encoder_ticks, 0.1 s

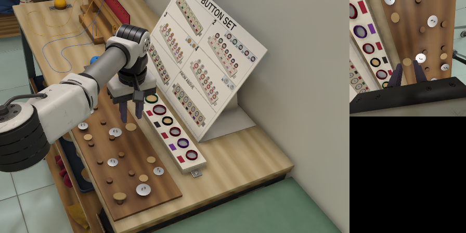R joints 42 107 -87 111 -74 86 -48, 686 118 64, 1 1 -100, -89 -45 -2, 30. Torso joints 551. Camera 716 -663 774, 8 74 -67, 100 -2 10
2531,3264,1057,3307,1210,3026,1497,30,551

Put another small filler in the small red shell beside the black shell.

2600,3271,1085,3420,1225,3016,1544,30,551
